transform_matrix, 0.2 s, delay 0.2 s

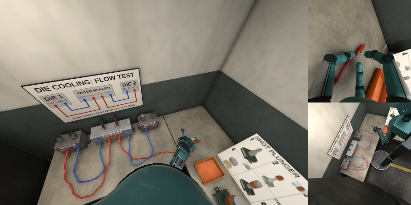R 463 -265 43, 37 -73 -58, -65 -65 40, 30, tips 0 -23 152, 20 12 152, -20 12 153. Base. Camera 110 8 851, 68 7 -73, 10 -99 0
matrix: 0.669 -0.646 0.368 0.463 -0.227 -0.649 -0.726 -0.265 0.708 0.402 -0.581 0.043; gripper: 0.030; thumb: 0.000 -0.023 0.152; index: 0.020 0.012 0.152; middle: -0.020 0.012 0.153
base: 0.000 0.000 0.000

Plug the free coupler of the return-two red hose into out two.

matrix: 0.669 -0.646 0.366 0.465 -0.232 -0.651 -0.723 -0.271 0.706 0.399 -0.586 0.040; thumb: 0.000 -0.024 0.153; index: 0.020 0.011 0.152; middle: -0.020 0.011 0.152
